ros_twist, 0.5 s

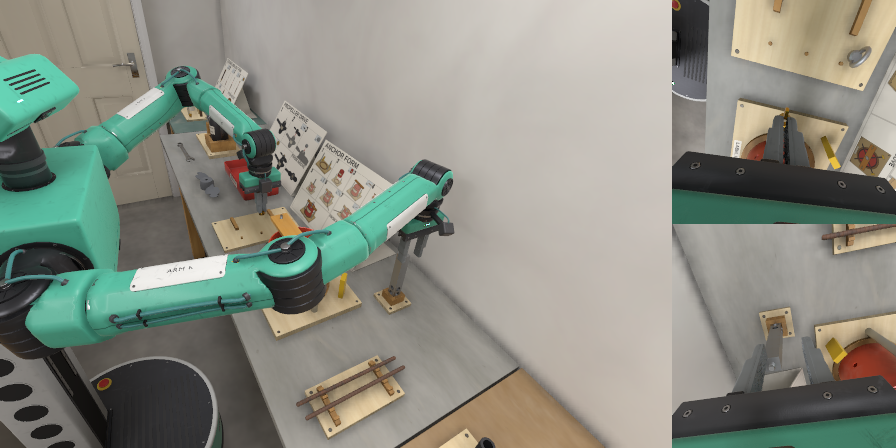R 797 -245 225, 0 0 -100, -99 -10 0, 42. L 520 139 173, -1 0 -100, 98 17 -1, 3. Base. Camera 322 -751 768, 37 72 -58, 91 -40 8

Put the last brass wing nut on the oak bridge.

right_twist: {linear: {x: 0.041, y: 0.081, z: -0.007}, angular: {x: 0.00, y: 0.00, z: 0.00}}
right_gripper: {position: 0.042}
left_twist: {linear: {x: 0.073, y: -0.134, z: 0.088}, angular: {x: 0.00, y: 0.00, z: -0.01}}
left_gripper: {position: 0.000}
cmd_vel: {linear: {x: 0.000, y: 0.000}, angular: {z: 0.000}}
